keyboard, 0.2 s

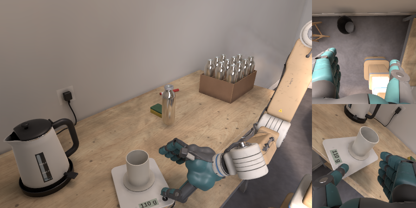R 40 538 511, -68 59 43, 20 -42 89, 95, tips 0 -62 180, 43 59 184, 14 59 184, -14 59 184, -43 59 184. L 454 563 -15, 0 100 0, -70 0 71, 156, tips 0 97 180, 43 -93 183, 14 -93 183, -14 -93 183, -43 -93 183. Camera 1513, -1 48 88, 100 2 0

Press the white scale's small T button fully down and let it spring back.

R> d1 f2 s3
